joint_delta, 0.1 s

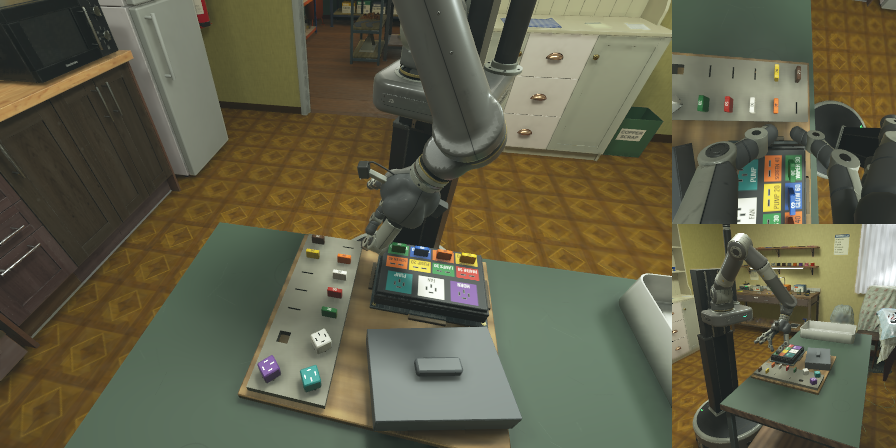R joints 11 43 45 123 -87 73 -138, 465 81 117, 6 -46 -89, -95 -31 9, 16, tips 0 -20 175, 30 122 159, 0 18 178, -30 122 159. Torso joints 836. Base. Camera 898 282 580, -61 -41 -68, -54 84 -1

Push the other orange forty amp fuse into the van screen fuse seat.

R525515469493476465491501t500500500i500502498m500500500r500502499 B500500500
